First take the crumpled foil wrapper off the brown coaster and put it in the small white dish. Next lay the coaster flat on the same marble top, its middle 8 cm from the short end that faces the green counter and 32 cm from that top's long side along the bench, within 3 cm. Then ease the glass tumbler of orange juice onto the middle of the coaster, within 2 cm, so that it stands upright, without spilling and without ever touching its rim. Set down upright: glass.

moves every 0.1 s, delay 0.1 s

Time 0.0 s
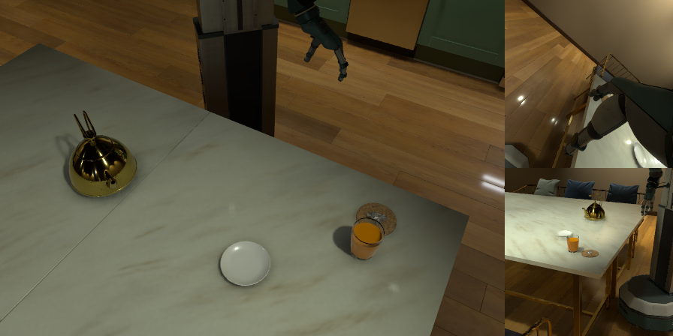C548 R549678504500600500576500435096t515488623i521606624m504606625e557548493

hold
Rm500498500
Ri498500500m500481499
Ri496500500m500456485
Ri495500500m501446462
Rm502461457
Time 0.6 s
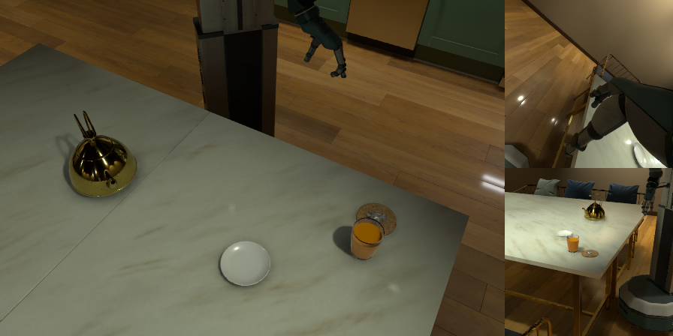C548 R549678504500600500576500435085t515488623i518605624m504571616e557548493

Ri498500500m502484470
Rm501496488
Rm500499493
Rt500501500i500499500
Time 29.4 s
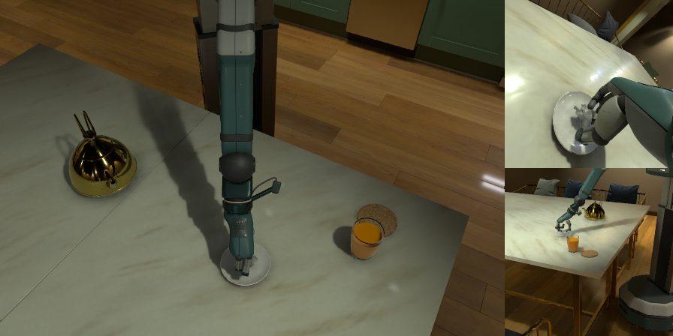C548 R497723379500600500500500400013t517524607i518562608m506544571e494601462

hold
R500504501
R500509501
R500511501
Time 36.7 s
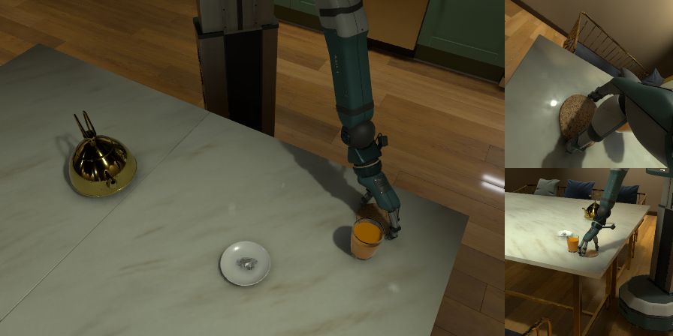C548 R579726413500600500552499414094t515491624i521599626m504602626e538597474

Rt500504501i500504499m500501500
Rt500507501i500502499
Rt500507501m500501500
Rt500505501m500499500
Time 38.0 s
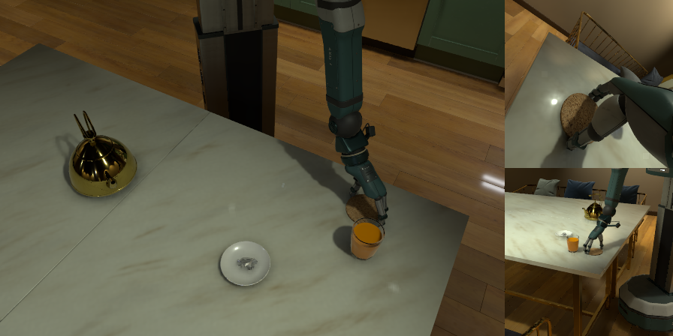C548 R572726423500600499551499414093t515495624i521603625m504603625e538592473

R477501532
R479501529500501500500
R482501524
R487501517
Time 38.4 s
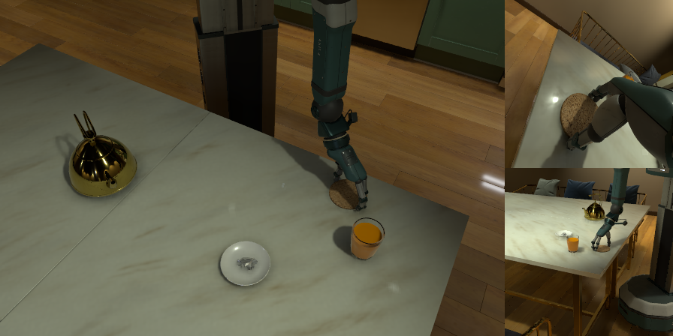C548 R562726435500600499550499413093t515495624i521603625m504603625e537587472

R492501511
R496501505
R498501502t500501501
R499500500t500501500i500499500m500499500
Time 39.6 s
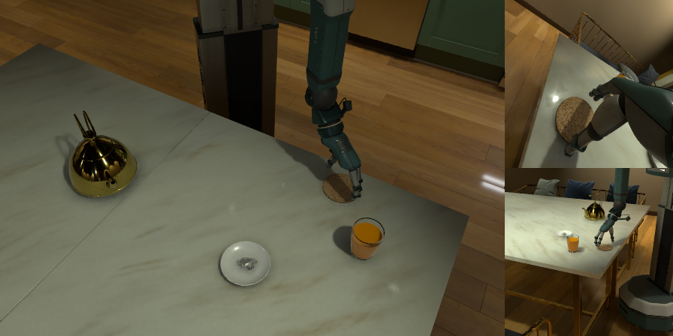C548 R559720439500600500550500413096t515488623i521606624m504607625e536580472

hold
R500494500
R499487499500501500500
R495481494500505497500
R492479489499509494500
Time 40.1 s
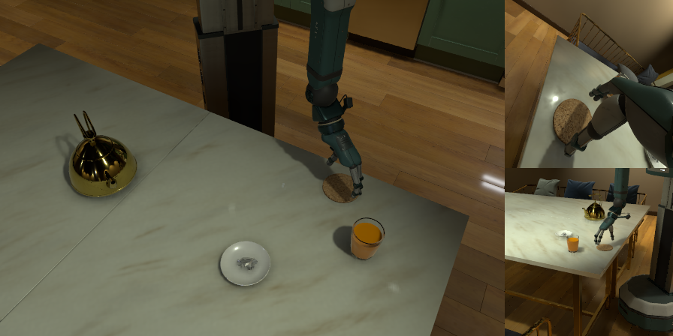C548 R559716439501600500549499413096t515488623i521606624m504607625e536578472

R490485487499513491500
R489492487499514490500
R490496487499514489500
R490498488498515488500
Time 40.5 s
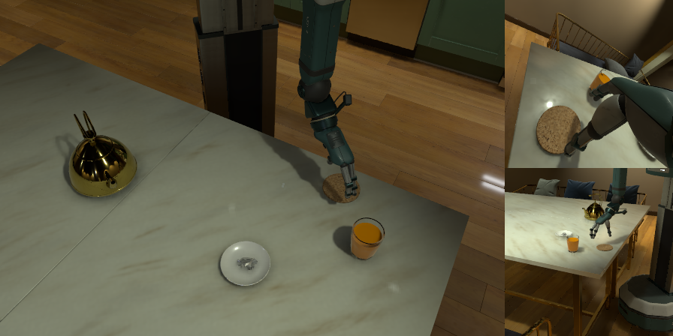C548 R556711433514599497531493405096t515488623i521606624m504607625e532573470

R489499488498514488500
R489500488498514488500
R490501488498514487500
R490501488498513487500
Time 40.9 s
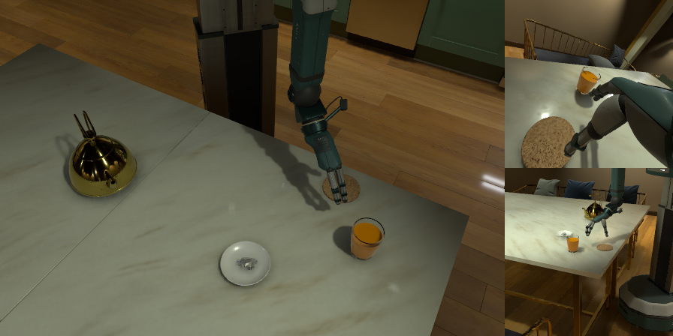C548 R552710428530595490508487401096t515488623i521606624m504607625e528577468

R489501488497513487500
R489502488497513487500
R489503488497512487500
R490502488497512486500
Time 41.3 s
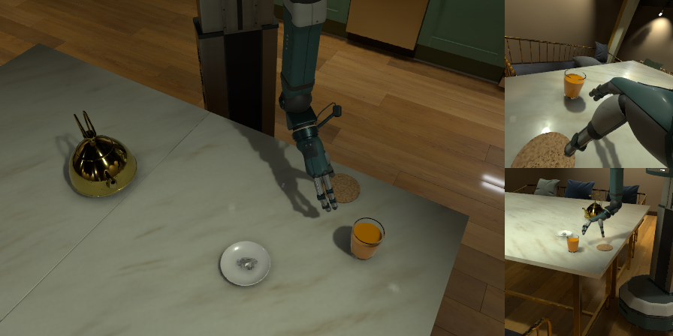C548 R549710422546587480486485402096t515488623i521606624m504607625e524582466

R490502488498512486500
R490503487498511486500
R491503487497511485500
R492503487496510485500
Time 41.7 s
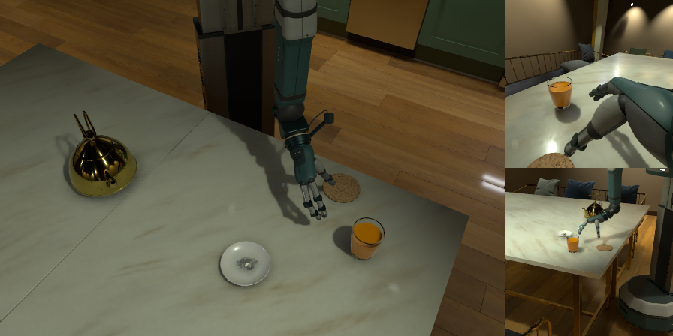C548 R545711416559575468466487407096t515488623i521606624m504607625e521589465

R493504486497510485500
R494505485497509484500
R496506484497509483500
R499506482497507484500
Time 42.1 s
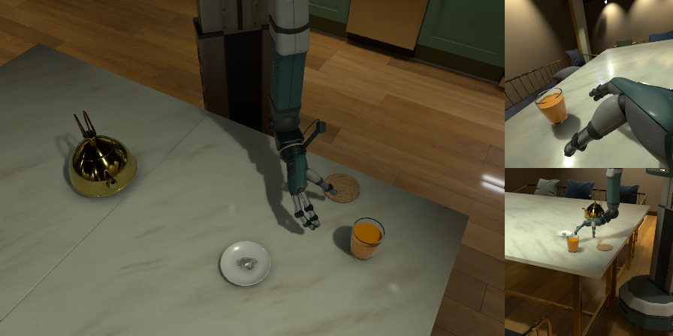C548 R544712409569558456451493413096t515488623i521606624m504607625e518598465

R508508478497504487500
R517510476498501490500
R518509482
R513506489500499498500
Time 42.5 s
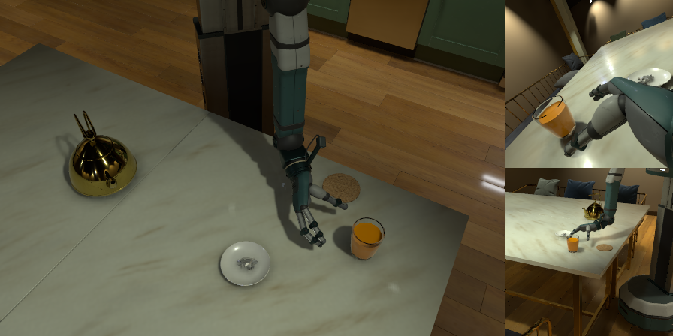C548 R549715400576543451446500416096t515488623i521606624m504607625e518609467

R506502495
hold
hold
R503502498500499501500t500504501i500491501m500494500
R508504495
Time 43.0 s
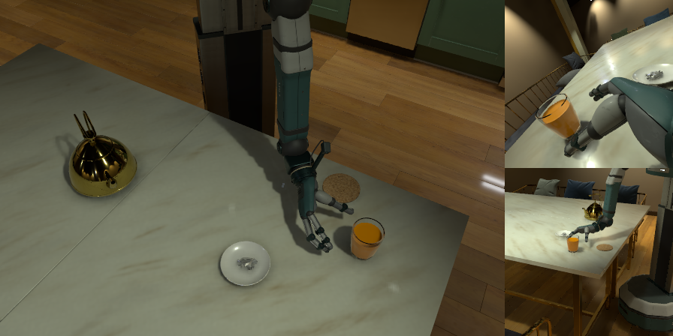C548 R551716398577542452446501416096t515488623i521606624m504607625e519611469

R517505490500498500500t500504501i500493501m500494500
R523506487500497500500t500505500i500499500m500499500
R524505486500497500500t500508502i500496501m500498501
R522501487500497500500t500504500i500499500m500496500
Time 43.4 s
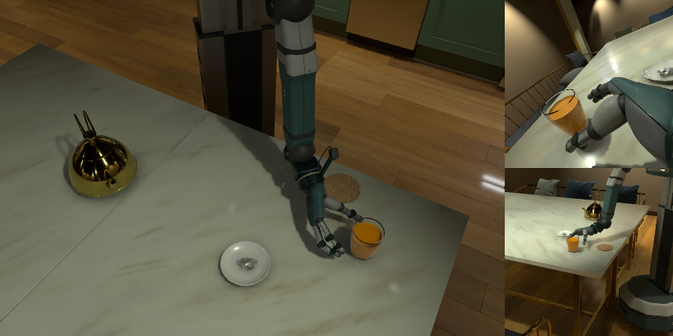C548 R558719395578543454449500414090t515493624i521597625m504600625e521616471

R517500490t500506501i500495501m500496500
R511500493500499500500t500513501i500491501m500495500
R505500497t500498499i500502499m500499500
Ri500505499m500501500
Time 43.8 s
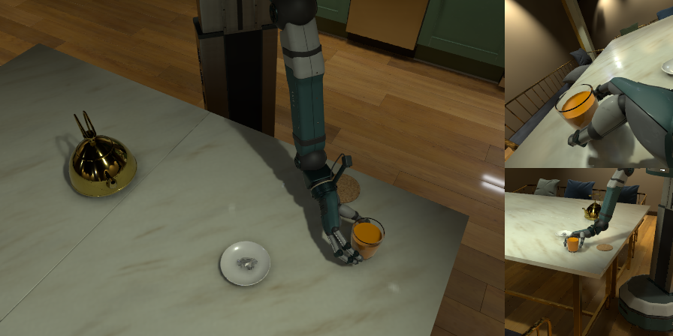C548 R566719390580542457452500412076t515503626i521591626m504596625e523620474

hold
Rt500503500i500495500m500495500
Rt500505500i500495500m500495500
Rt500505500i500495500m500495500
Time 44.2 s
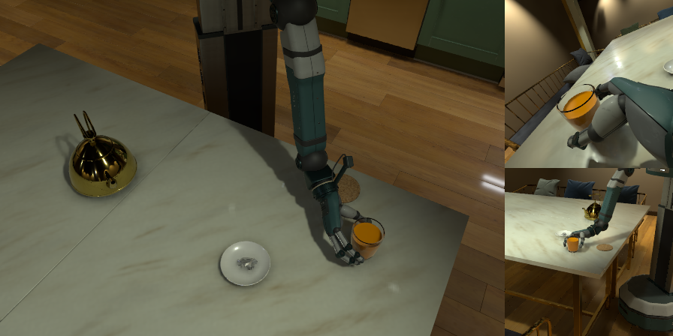C548 R566719390580542457452500412081t515499624i521594625m504595625e523620474

Rt500504500i500495500m500495500
Rt500504500i500495500m500495500
Rt500504500i500495500m500495500
Rt500504500i500495500m500495500
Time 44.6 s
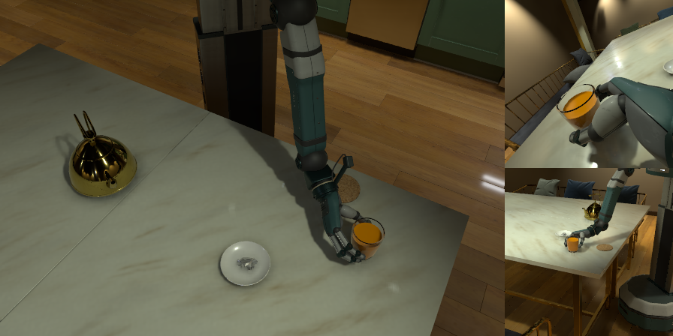C548 R566719390580542457452500412067t515505625i521587625m504588625e523620474

Rt500504500i500495500m500495500
Rt500504500i500495500m500495500
Rt500499500i500501500m500495500
Rt500501500i501500500m500499500
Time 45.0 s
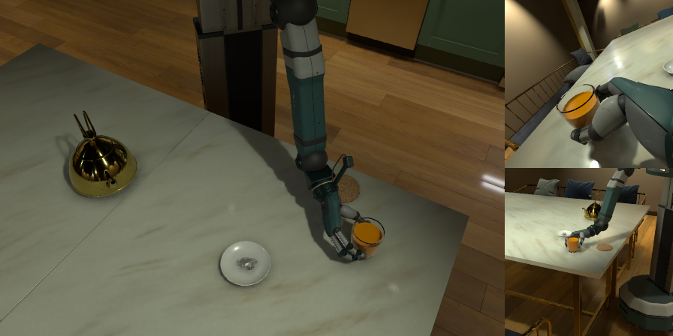C548 R566719390580542457452500412059t515509624i521582625m504582625e523620474

Rt500509500i500495500m500499500
Rt501518499i500489499m500496499
Rt501523497i499486498m500493498
hold
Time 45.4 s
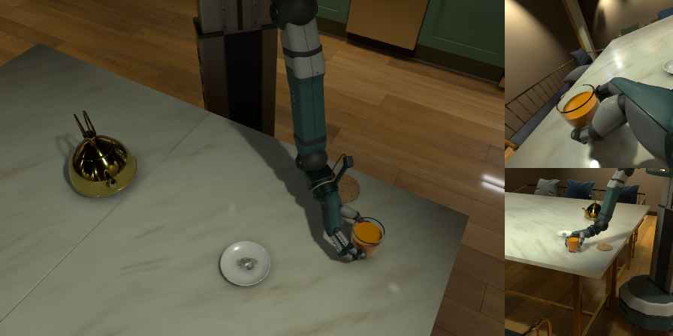C548 R566719390580542457452500412056t515510625i521581626m504581625e523620474

Rt501522497i500486498m500492499
hold
hold
R500496500
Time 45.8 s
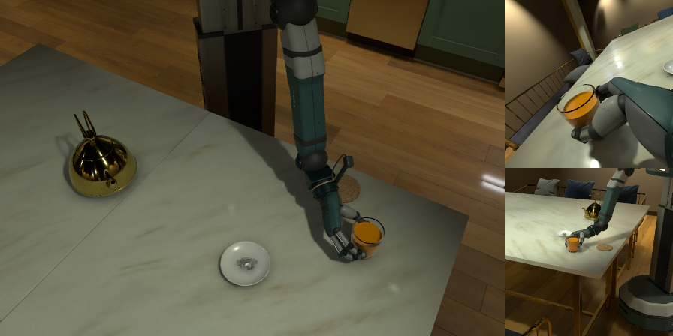C548 R566719390580542457452500412055t515510624i521580625m504581625e523620474

R500491501
R500484505499500500500
R499480512499499500500
R497482526
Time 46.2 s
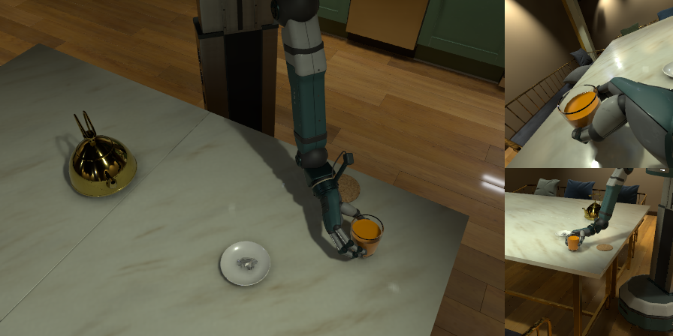C548 R566716391580542457452500412055t514510624i521580625m504581625e524616472

R495488538500498500500
R495494546500498500500
R496497548500497500500
R495499549500497500500
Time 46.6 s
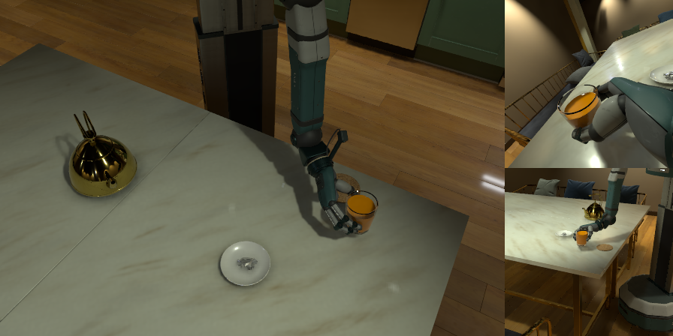C548 R564711405580542459454500411055t514510624i521580625m504581625e526605469

R495500549500497500500t504522497
R496501548500497500500
R496503544500497499500
R497508536500497499500
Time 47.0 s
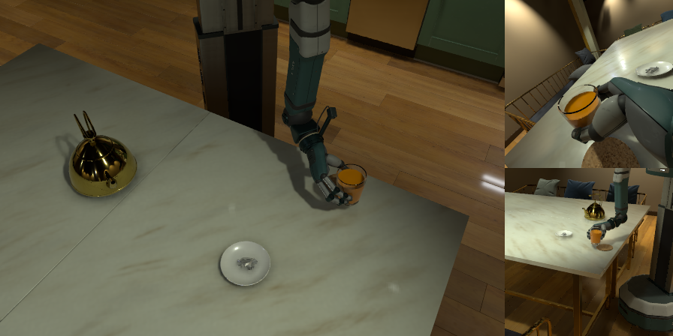C548 R561711426582543462458500409055t515510624i521580625m504581625e530603470

R499513526
R500513514
R500511506500499500500
R500507502
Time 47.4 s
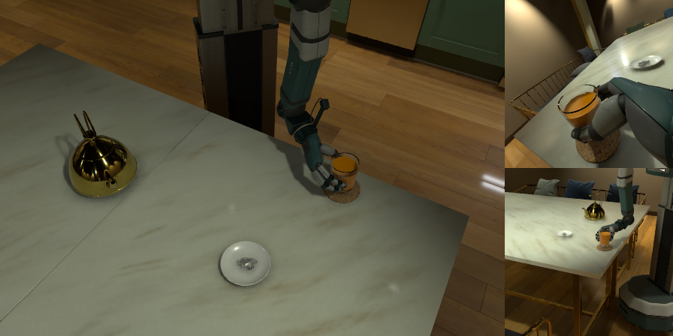C548 R559715437583542464460500408055t515510625i521580625m504581625e531608473

R500505500
hold
hold
Rt500523496i499485498m500491498
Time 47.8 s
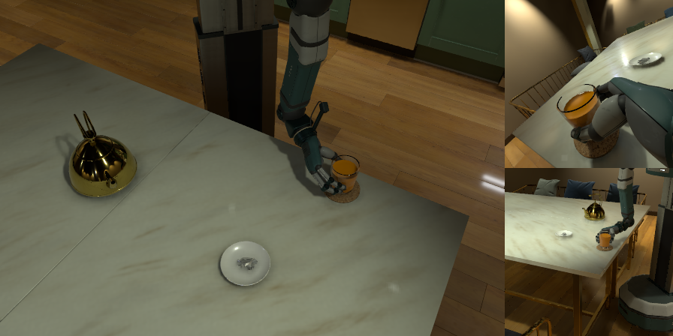C548 R560718438583542464461500408055t516510625i521580625m504580625e531611473

hold
hold
R500501500t501523497
Rt500517499i500491500m501496500
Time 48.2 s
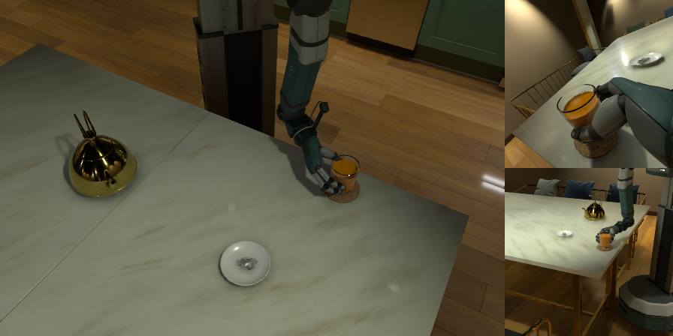C548 R560718438583542464461500408055t516510624i521580625m504580625e531611473

Rt500502501i500503501m500506501
Rt499491500i500513500m500513500
Rt499489500i500514500m500513500
Rt499489499i500510499
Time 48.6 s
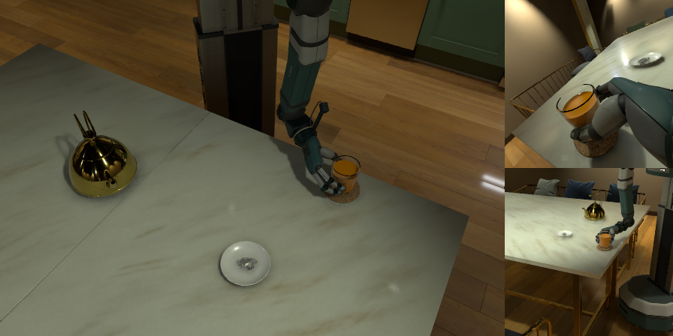C548 R560718438583542464461500408063t516508625i521585626m504586626e531611473

Rt500495500
Rt500499500
R499499501500500500500t500496500i500505500m500505500
R495499502500501500500t500489499i500511499m500512500
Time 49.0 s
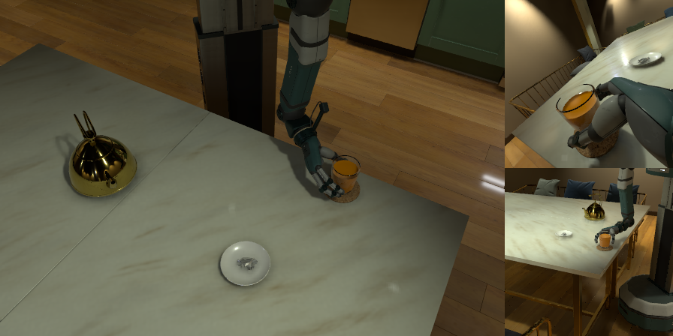C548 R560718438583542464461500408081t515498625i521595625m504594626e531611473

R490499504500502500500
R480499509500503500500
R471498514500505500500
R462493518500507500500
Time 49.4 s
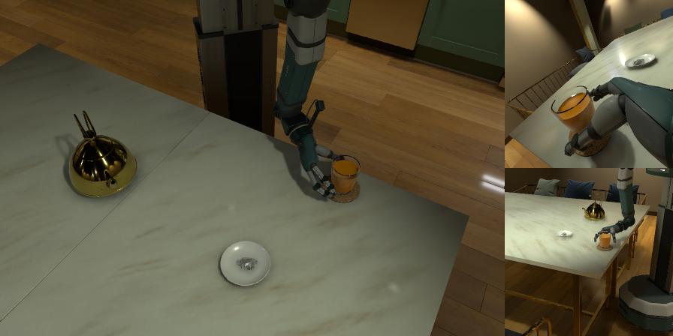C548 R555717440582543462458500409096t515488623i521606624m504606626e529611473

R457486520500508500500
R462480518500508500500
R471478514500507500500
R481482508
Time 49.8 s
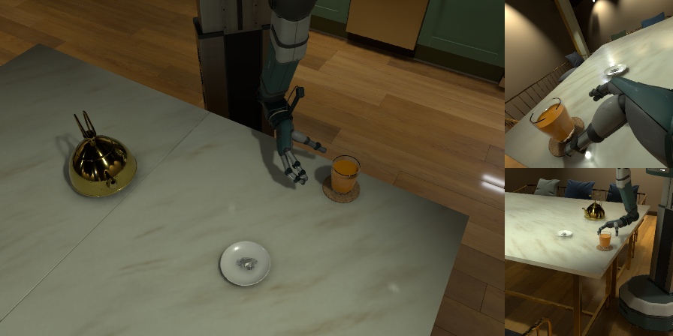C548 R538712447577543454449500414096t515488623i521606624m504606626e521609469

R489489505499503499500
R494494502
hold
hold
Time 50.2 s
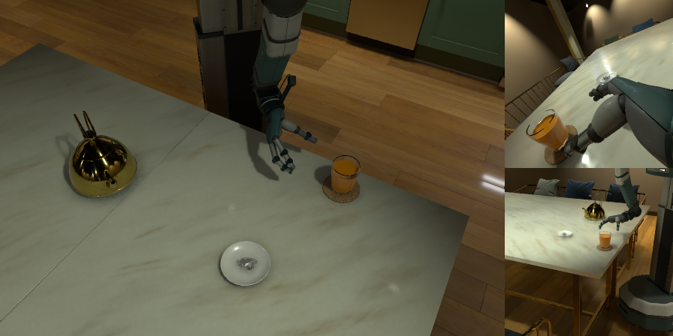C548 R532706450575542450444500417096t515488623i521606624m504606626e517606467

hold
hold
hold
hold
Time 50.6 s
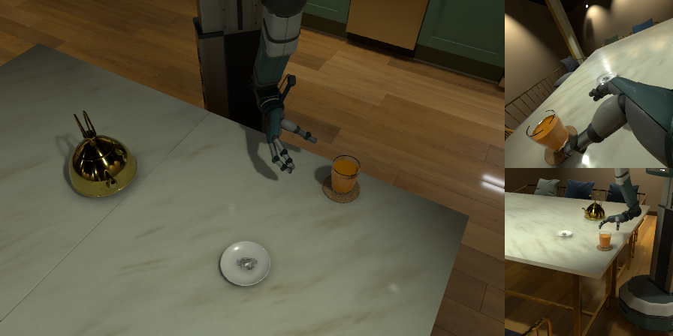C548 R532706450575542449444500417096t515488623i521606624m504606626e517606467

hold
hold
hold
hold
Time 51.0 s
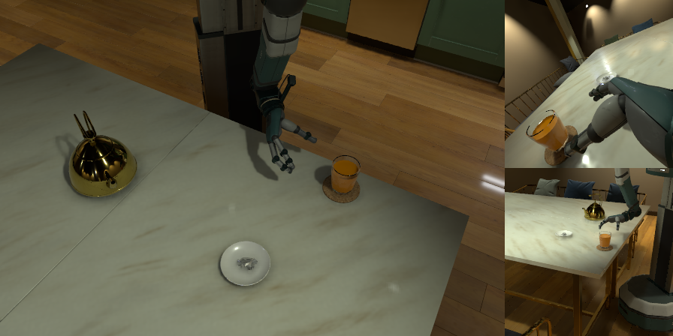C548 R532706450575542450444500417096t515488623i521606624m504606626e517606467

hold
hold
hold
hold
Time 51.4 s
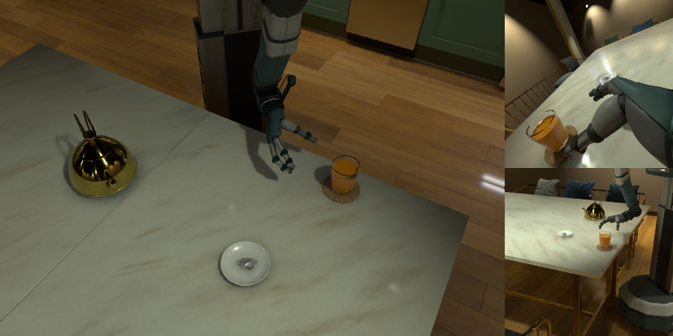C548 R532706450575542450444500417096t515488623i521606624m504606626e517606467

hold
hold
hold
hold
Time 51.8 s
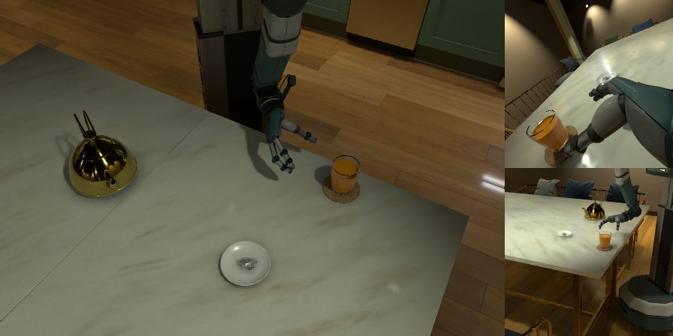C548 R532706450575542450444500417096t515488623i521606624m504606626e517606467

hold
hold
hold
hold
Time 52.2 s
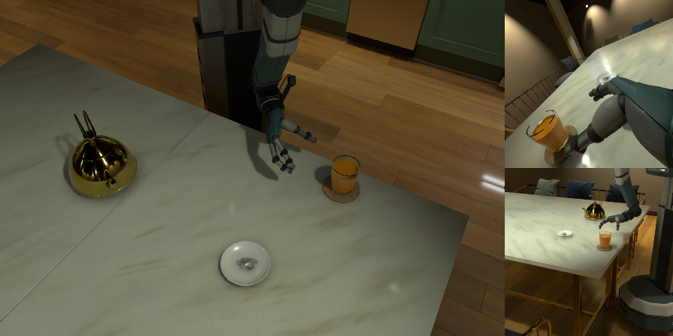C548 R532706450575542450444500417096t515488623i521606624m504606626e517606467

done
